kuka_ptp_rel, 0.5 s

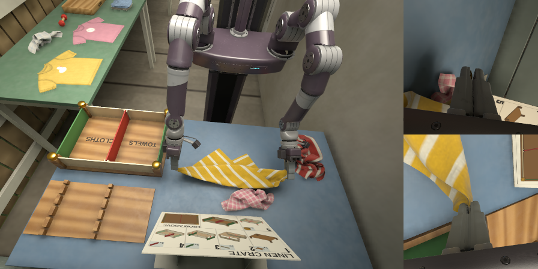R joints 8 41 56 58 78 4 4, 556 -245 907, 42 1 -91, 91 0 42, 3. L joints 6 49 57 70 2 -51 -90, 558 249 904, 81 11 -57, 57 8 82, 5. Torso joints 850. Base. Camera 877 -158 1644, -56 2 -83, -6 100 6

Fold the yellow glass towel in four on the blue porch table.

R: GRIP(5.9)
L: PTP_REL {A1 -0.28, A2 6.44, A3 0.83, A4 -3.85, A5 0.20, A6 -3.42, A7 0.13}
L: GRIP(2.5)
